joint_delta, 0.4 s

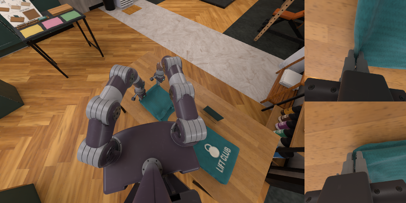R joints 2 75 1 65 4 35 50, 587 -199 59, 6 4 -100, -82 -57 -7, 8. L joints -28 57 21 79 -9 23 -19, 458 -8 60, 5 4 -100, -82 -57 -6, 7. Torso joints 826. Base. Camera 6 -14 862, 44 -10 -89, -21 -98 0

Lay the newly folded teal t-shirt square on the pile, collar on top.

R517420502550553500437497 L477422498533417541599498
